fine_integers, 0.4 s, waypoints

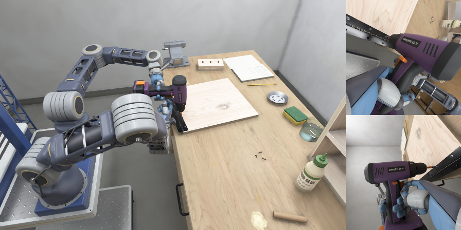R 587 155 178, -20 76 61, 56 60 -57, 0, tips 27 66 80, 24 94 100, 5 34 54, -9 32 49. L 585 162 200, -13 -95 30, -11 31 94, 22, tips 11 -21 102, 17 -62 104, 4 -49 104, -11 -54 101. Camera 559 -586 759, 7 73 -68, 99 -14 -4
58678,15460,17812,-8010,-4509,-4739,0,2718,6581,7959,2362,9445,10012,476,3357,5360,-855,3152,4941,58468,16167,20010,12584,-1784,159,2204,1139,-2091,10244,1716,-6231,10401,364,-4879,10358,-1052,-5386,10077

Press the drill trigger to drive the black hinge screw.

58847,15454,17792,-8000,-4639,-4932,0,2752,6506,8034,3007,8305,10453,477,3359,5350,-846,3122,4966,58658,16326,19133,12458,-1767,21,747,1534,-4816,9352,1808,-5174,10237,397,-4267,10133,-1055,-5154,10132
